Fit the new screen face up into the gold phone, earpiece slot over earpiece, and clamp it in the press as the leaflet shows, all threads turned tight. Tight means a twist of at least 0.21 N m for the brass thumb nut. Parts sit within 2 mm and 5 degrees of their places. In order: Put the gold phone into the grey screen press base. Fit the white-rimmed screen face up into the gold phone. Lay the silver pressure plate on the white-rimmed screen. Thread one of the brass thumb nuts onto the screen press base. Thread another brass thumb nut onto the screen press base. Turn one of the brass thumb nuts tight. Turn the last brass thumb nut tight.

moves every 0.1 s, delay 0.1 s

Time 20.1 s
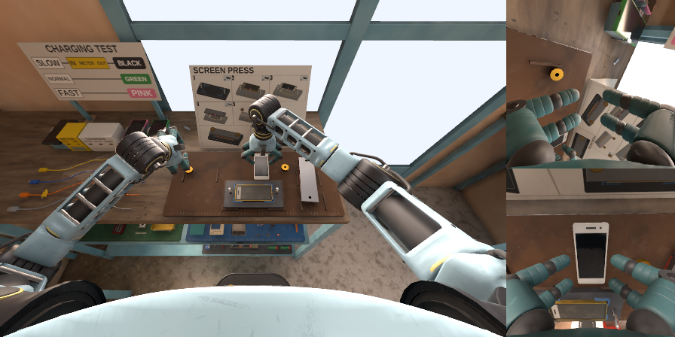C556 R504638349500600500600500500049t519467616i519533617m481532617r481468616e557587293 L436619344496575566472436572026t519521609i519479609m481479609r481521609e390598251 E500556

L492498502503493495500
hold
hold
hold
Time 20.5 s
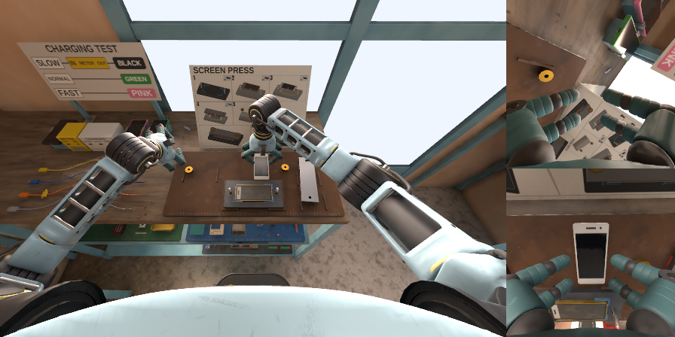C556 R504638349500600500600500500049t519467616i519533617m481532617r481468616e557587293 L430618347495572569451438561026t519521609i519479609m481479609r481521609e390599248 E500556

L501499499
hold
L502499499
R502499498 L503499499
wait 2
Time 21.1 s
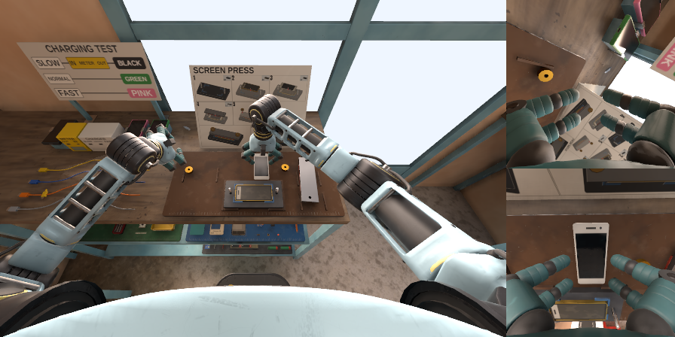C556 R504638349500600500600500500049t519467616i519533617m481532617r481468616e557587293 L430618347495572569451438561026t519521609i519479609m481479609r481521609e390599248 E500556

R502500499 L501499499
hold
hold
R501509499
R501519499501499500500
